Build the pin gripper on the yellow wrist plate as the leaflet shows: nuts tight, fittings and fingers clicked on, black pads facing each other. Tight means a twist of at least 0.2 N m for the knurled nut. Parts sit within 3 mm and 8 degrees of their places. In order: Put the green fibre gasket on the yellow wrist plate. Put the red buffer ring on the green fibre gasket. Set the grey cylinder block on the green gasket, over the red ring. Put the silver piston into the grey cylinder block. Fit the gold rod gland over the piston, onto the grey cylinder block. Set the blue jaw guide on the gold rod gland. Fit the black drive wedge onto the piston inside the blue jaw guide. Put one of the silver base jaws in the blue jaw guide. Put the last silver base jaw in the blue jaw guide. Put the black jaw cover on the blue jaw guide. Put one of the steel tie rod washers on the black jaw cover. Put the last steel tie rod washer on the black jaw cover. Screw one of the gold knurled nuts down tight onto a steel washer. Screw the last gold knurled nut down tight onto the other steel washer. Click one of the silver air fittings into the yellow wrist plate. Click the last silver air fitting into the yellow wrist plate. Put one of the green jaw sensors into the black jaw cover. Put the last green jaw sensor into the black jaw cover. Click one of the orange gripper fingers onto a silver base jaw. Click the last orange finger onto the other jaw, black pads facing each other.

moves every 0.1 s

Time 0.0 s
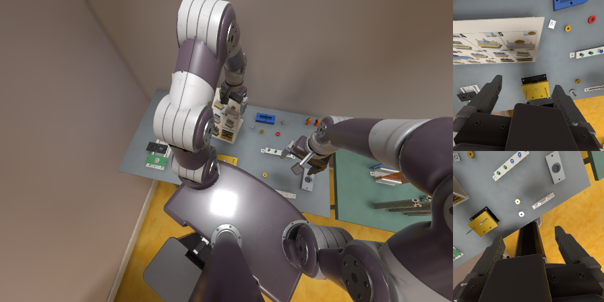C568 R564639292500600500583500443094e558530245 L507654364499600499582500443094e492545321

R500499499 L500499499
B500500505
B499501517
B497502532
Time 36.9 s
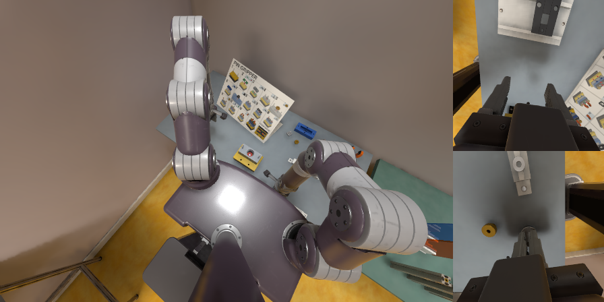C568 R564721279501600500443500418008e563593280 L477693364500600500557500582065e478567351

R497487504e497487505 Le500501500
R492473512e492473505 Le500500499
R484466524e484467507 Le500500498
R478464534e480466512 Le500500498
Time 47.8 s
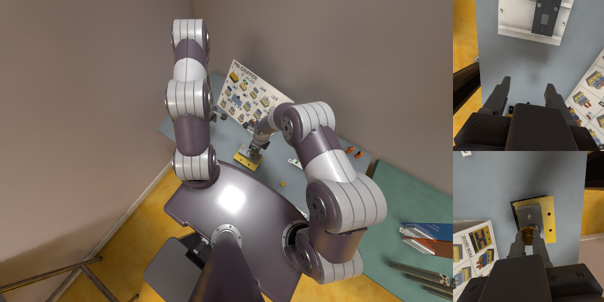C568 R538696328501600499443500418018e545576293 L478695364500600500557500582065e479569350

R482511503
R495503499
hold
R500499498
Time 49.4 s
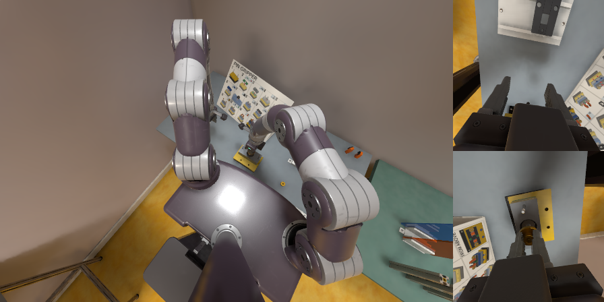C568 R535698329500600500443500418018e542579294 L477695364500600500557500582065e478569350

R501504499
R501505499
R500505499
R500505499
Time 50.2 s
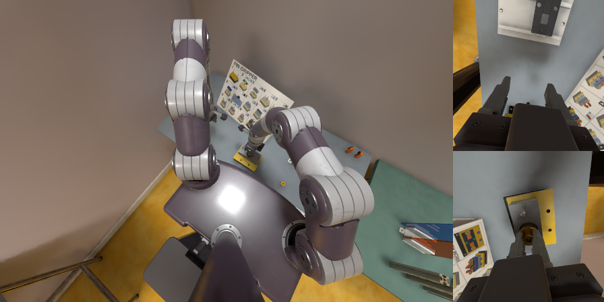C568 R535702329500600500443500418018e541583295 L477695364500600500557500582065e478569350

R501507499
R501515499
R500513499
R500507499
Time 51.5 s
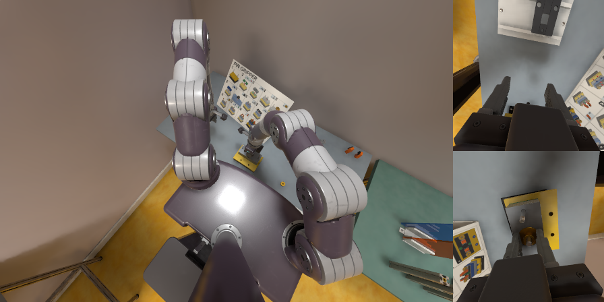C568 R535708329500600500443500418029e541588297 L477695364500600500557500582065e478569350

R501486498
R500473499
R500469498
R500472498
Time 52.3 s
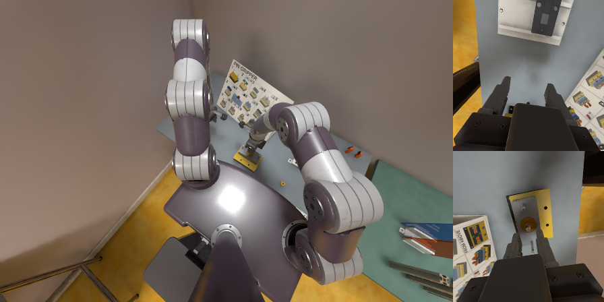C568 R535694329500600500443500418029e542576293 L477695364500600500557500582065e478569350

B501500500
B508504500
B522510499
B535516499
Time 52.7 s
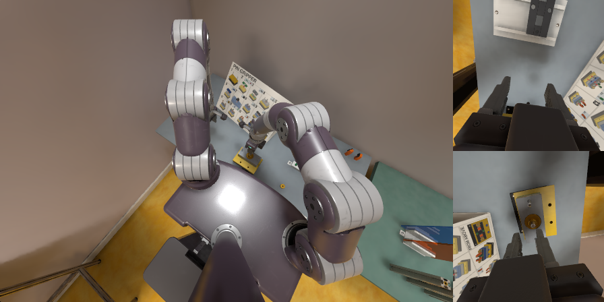C567 R535694331500600501443501418029e542576295 L478694366500600501557499582065e479569352

B542520499
B544522499
B540519499
B529513499
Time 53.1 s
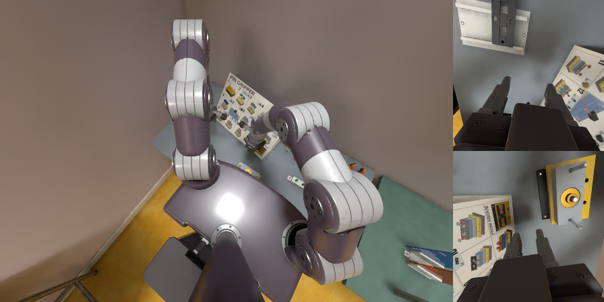C568 R535695327500600499443499418029e541576288 L477696362500600499557501582065e478569345

B514506500
hold
hold
hold
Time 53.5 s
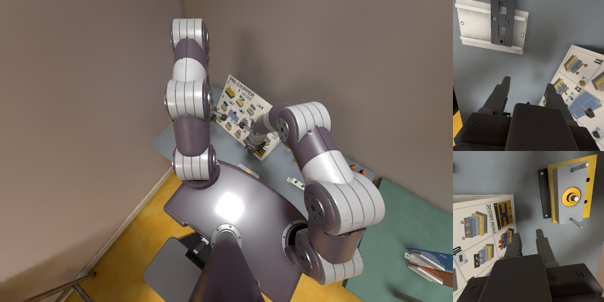C568 R535694329500600500443501418029e542576294 L477694364500600501557500582065e478568351

R501501504
hold
hold
hold
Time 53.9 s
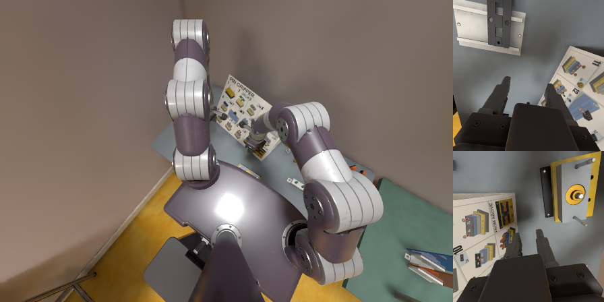C568 R535695328500600500443500418029e542576292 L477695363500600500557500582065e478569349

hold
hold
R515500492500500500540
R533501486500500500540
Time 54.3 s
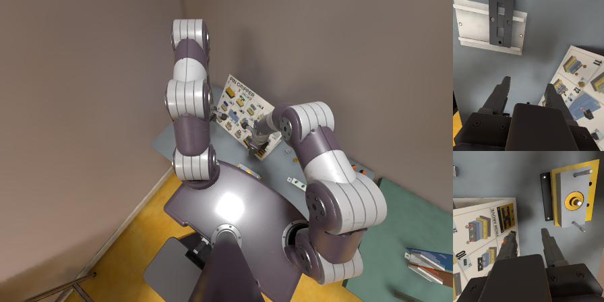C568 R540694327500600500443500418062e544576293 L478695364500600500557500582065e479569350

R547501479500500500523
R557501475
R562501479
R564501487
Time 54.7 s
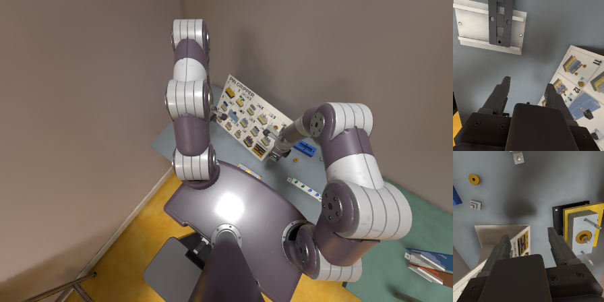C568 R565695318499600500443500418070e559573291 L477695364500600500557500582065e478569350

R566501495
R565502503
R562506511
R557512519
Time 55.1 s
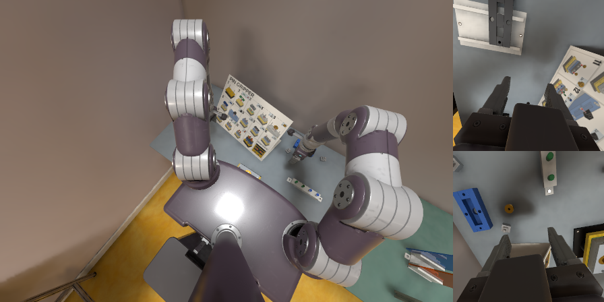C568 R592698321499600500443499418070e578576291 L477695364500600500557500582065e478569350

R550521526
R544529531
R541533536
R539532537
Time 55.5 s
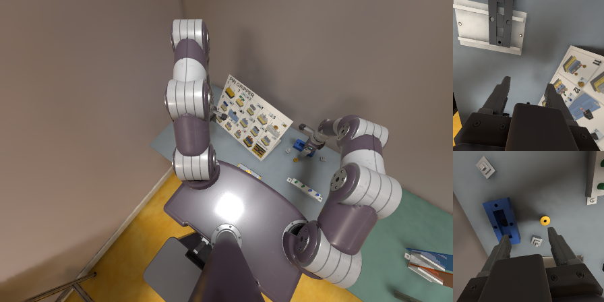C568 R611711335499600499443498418070e589596296 L477695364500600500557500582065e478569350

R531526531
R522518522
R512509511
hold
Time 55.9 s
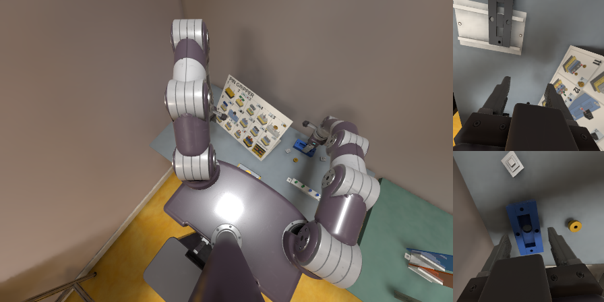C568 R619718343500600499443499418070e593615297 L477695363500600500557500582065e477569349

R500499500
hold
hold
hold
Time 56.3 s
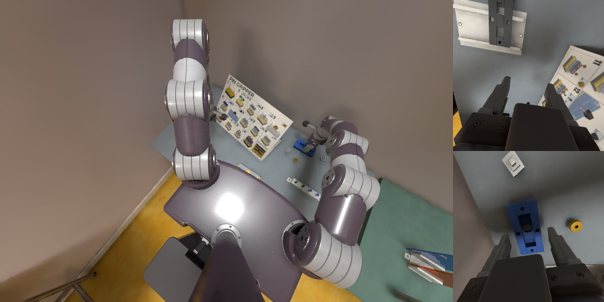C568 R619718344500600500443500418070e593615297 L477695364500600500557500582065e478569350

R500499500
hold
hold
hold
R500507499500499500500
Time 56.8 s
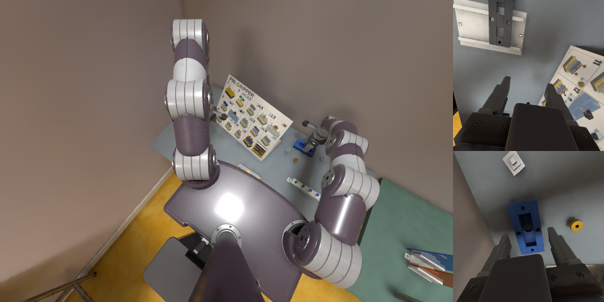C568 R619718344500600500443500418070e593615297 L477695364500600500557500582065e478569350

R501515499
R501517498
R500515498
R500511499
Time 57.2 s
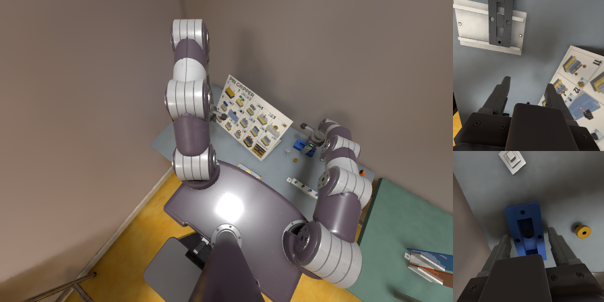C568 R619725344500600499444499417070e592623297 L477695364500600500557500582065e478569350

R500507499
R500503498
hold
hold
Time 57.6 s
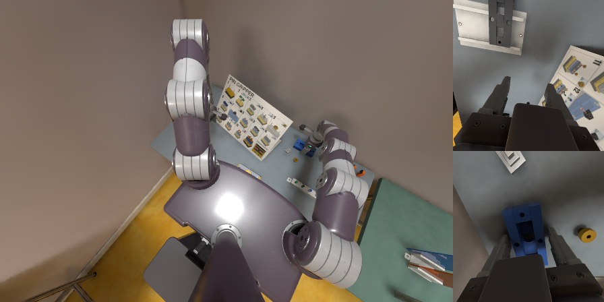C568 R619727344500600500444500417070e592626296 L477695364500600500557500582065e478569350

R500499499500500500460
R500499499500500500460
R500499498501500500460
R500499498501500500490
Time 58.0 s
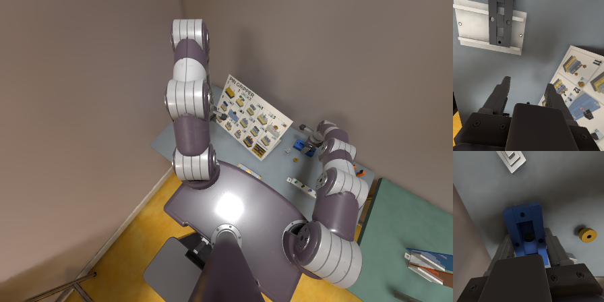C568 R619727344500600500444500417056e592626296 L477695364500600500557500582065e478569350

R500499498500500500490
R500499499500500500490
hold
hold
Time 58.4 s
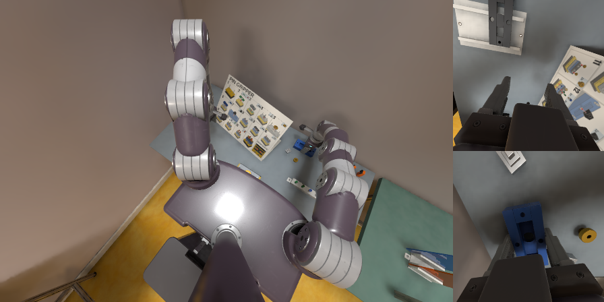C568 R619727344500600500444500417056e592626296 L477695364500600500557500582065e478569350

hold
hold
R500484496
R500467491
R501451483
